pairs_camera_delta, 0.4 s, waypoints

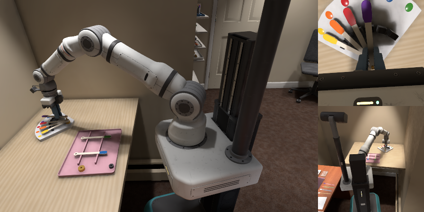R -530 48 1018, 3 86 51, 8 -51 86, 11. Base. Camera 615, -2 -86 -51

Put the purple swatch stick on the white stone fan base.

position x=+0 y=+9 z=+5 rotation rx=+0.1 ry=+0.0 rz=+0.1 grip=-11 | base forward=+0 left=+0 turn_left=+0.0
